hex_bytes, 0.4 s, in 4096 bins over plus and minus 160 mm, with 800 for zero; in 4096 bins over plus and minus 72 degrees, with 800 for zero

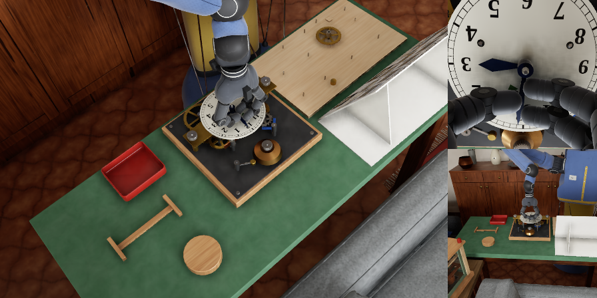R -57 1009 732, 0 100 1, 79 0 62, 0, tips 0 -12 158, 15 10 160, -15 10 160. Camera 1929, -8 84 53, 100 10 0

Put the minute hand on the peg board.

7F87FB72B800800800FFF800800800800800800800800800
